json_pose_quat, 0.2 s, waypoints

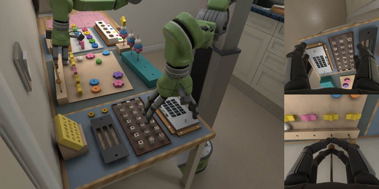R 654 -14 136, 25 1 -97, -3 100 0, 0, tips 18 -7 146, 18 6 146, -18 8 147, -18 -10 147. L 347 425 147, 0 0 -100, 98 -18 0, 126, tips 18 74 147, 18 -74 147, -18 -74 147, -18 74 147. Base. Camera 581 799 576, -27 -72 -64, -94 34 2
{"right": {"position": [0.654, -0.014, 0.136], "rotation": [0.125, -0.015, 0.992, 0.004], "gripper": 0.000, "thumb": [0.018, -0.007, 0.146], "index": [0.018, 0.006, 0.146], "middle": [-0.018, 0.008, 0.147], "ring": [-0.018, -0.010, 0.147]}, "left": {"position": [0.347, 0.425, 0.147], "rotation": [0.000, -0.769, -0.639, 0.002], "gripper": 0.126, "thumb": [0.018, 0.074, 0.147], "index": [0.018, -0.074, 0.147], "middle": [-0.018, -0.074, 0.147], "ring": [-0.018, 0.074, 0.147]}, "base": [0.000, 0.000, 0.000]}

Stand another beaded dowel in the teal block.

{"right": {"position": [0.654, -0.014, 0.160], "rotation": [0.119, -0.013, 0.993, 0.002], "thumb": [0.018, -0.005, 0.145], "index": [0.018, 0.003, 0.144], "middle": [-0.018, 0.002, 0.145], "ring": [-0.018, -0.004, 0.144]}, "left": {"position": [0.347, 0.424, 0.148]}}
